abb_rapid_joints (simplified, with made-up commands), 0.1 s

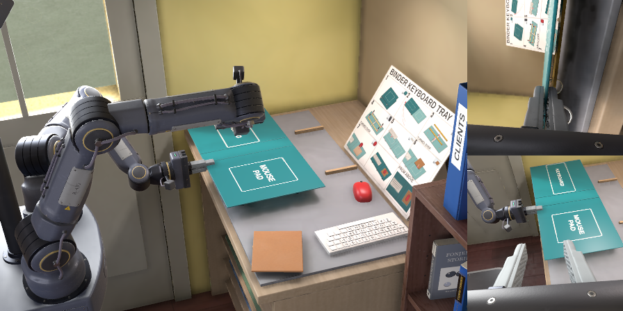R joints -15 28 -16 65 39 84 92, 541 -86 377, 7 79 -62, 100 -9 0, 44. L joints -117 -73 -138 122 -39 -68 -146, 545 262 59, 100 -2 0, 0 0 -100, 3. Torso joints 479. Base. Camera 202 -1441 1111, 21 84 -51, 96 -27 -6
T_ROB_R: MoveAbsJ [-14.7,27.6,-15.9,65.3,39.3,84.2,92.1], v10, fine, tool0;
T_ROB_R: g_MoveTo 44.2;
T_ROB_L: MoveAbsJ [-116.7,-73.5,-137.5,121.8,-38.8,-67.9,-146.0], v10, fine, tool0;
T_ROB_L: g_MoveTo 3.4;
Set_torso [479.1];
Set_base [0.0,0.0,0.0];

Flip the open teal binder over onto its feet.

T_ROB_L: MoveAbsJ [-116.8,-73.5,-137.6,121.8,-38.6,-68.1,-146.3], v10, fine, tool0;
T_ROB_L: g_MoveTo 20.4;
Set_base [0.2,0.0,0.0];
